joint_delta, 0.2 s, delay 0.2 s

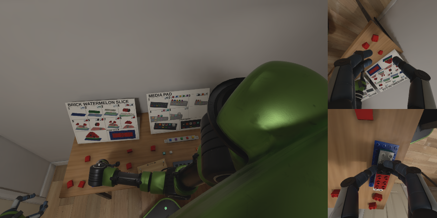R joints -40 6 82 -32 -69 -115, 456 32 911, -5 4 -100, -95 31 6, 19, tips 0 -19 145, 12 10 143, -12 25 147. L joints 32 -10 106 61 -49 143, 524 310 1045, 49 -42 -77, 87 19 45, 45, tips 0 32 145, 12 -30 147, -12 -31 147. Torso joints 816. Base. Camera 87 -50 1814, 45 -42 -79, -68 -74 0

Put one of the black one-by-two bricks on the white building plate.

R499498508501495497519t500488500i500516502m500510500 L501499501500499500500t500501500i500500500m500500500 B500500500
